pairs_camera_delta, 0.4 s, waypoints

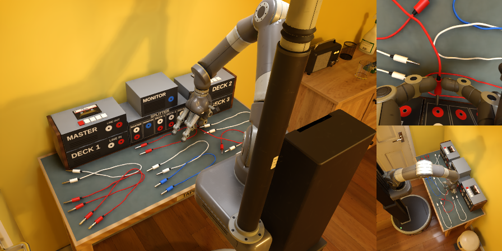R 39 6 1475, -8 80 60, -72 36 -59, 6, tips 0 -17 158, 30 109 168, 0 13 160, -30 109 168. Camera 996, 4 -78 -63

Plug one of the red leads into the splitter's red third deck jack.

position x=-31 y=+5 z=+14 rotation rx=+0.0 ry=+7.2 rz=+5.9 grip=-6 thumb thumb_x=+0 thumb_y=+11 thumb_z=-7 index index_x=+0 index_y=-4 index_z=+3 middle middle_x=+0 middle_y=-19 middle_z=-11 ring ring_x=+0 ring_y=-4 ring_z=+3
